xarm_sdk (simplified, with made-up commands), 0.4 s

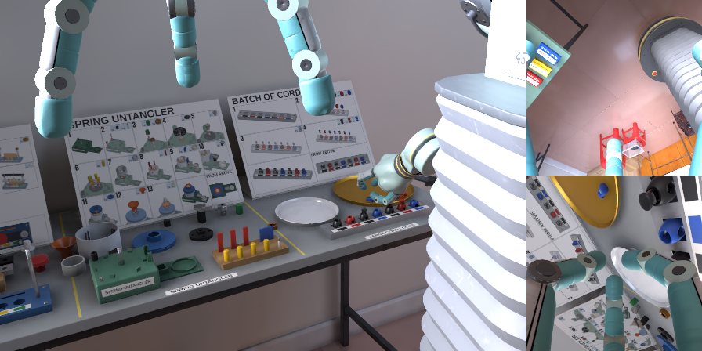R 128 -529 84, 21 -77 -60, 71 55 -45, 19, tips 0 -17 147, 15 8 147, -15 9 147. L 538 261 496, 0 0 -100, 0 -100 0, 142, tips 0 82 147, 71 -41 147, -71 -41 147. Base. Camera 536 581 553, -12 -93 -34, -99 15 -5
right.set_servo_cartesian([128.0, -529.1, 84.0, -143.1, 41.4, 154.2])
right.set_gripper_position(112)
right.move_thumb(0.0, -17.3, 146.8)
right.move_index(15.1, 8.1, 147.1)
right.move_middle(-15.2, 8.8, 146.5)
left.set_servo_cartesian([537.9, 261.4, 496.4, 180.0, 0.1, 0.0])
left.set_gripper_position(850)
left.move_thumb(0.0, 82.0, 146.6)
left.move_index(71.1, -41.1, 146.5)
left.move_middle(-71.1, -41.0, 146.5)
base.move(0.0, 0.0, 0.0)

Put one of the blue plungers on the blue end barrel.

right.set_servo_cartesian([112.8, -566.0, 83.5, -186.1, 30.4, 93.3])
right.set_gripper_position(109)
right.move_thumb(0.0, -16.7, 146.8)
right.move_index(15.0, 8.2, 147.1)
right.move_middle(-15.4, 8.8, 146.5)
left.set_servo_cartesian([538.2, 261.3, 496.4, 180.0, 0.1, 0.0])
base.move(-0.1, 0.0, 0.0)
